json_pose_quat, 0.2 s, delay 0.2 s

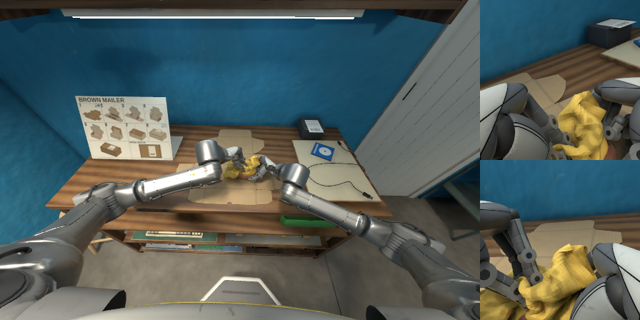R 590 -21 846, 0 71 -71, 100 1 1, 31, tips 13 19 134, 16 82 135, 7 48 68, -11 47 60. L 595 10 875, -6 -40 -92, -98 19 -2, 0, tips 17 -42 135, 26 -53 135, 5 -51 135, -11 -51 131. Base. Head 3 47. Camera 134 3 1428, 67 3 -74, 5 -100 0
{"right": {"position": [0.590, -0.021, 0.846], "rotation": [0.269, -0.648, -0.658, -0.273], "gripper": 0.031, "thumb": [0.013, 0.019, 0.134], "index": [0.016, 0.082, 0.135], "middle": [0.007, 0.048, 0.068], "ring": [-0.011, 0.047, 0.060]}, "left": {"position": [0.595, 0.010, 0.875], "rotation": [0.151, 0.620, -0.758, 0.137], "gripper": 0.000, "thumb": [0.017, -0.042, 0.135], "index": [0.026, -0.053, 0.135], "middle": [0.005, -0.051, 0.135], "ring": [-0.011, -0.051, 0.131]}, "base": [0.000, 0.000, 0.000], "head": [0.046, 0.827]}

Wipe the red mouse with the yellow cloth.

{"right": {"position": [0.589, -0.019, 0.842], "rotation": [0.273, -0.647, -0.660, -0.268], "gripper": 0.018, "thumb": [0.016, 0.048, 0.127], "index": [0.020, 0.050, 0.126], "ring": [-0.011, 0.046, 0.060]}, "left": {"position": [0.558, 0.012, 0.861], "rotation": [0.073, 0.594, -0.765, 0.237], "thumb": [0.022, -0.082, 0.114], "index": [0.018, -0.030, 0.123], "middle": [0.005, -0.039, 0.128], "ring": [-0.011, -0.052, 0.131]}, "base": [0.000, 0.000, 0.001]}
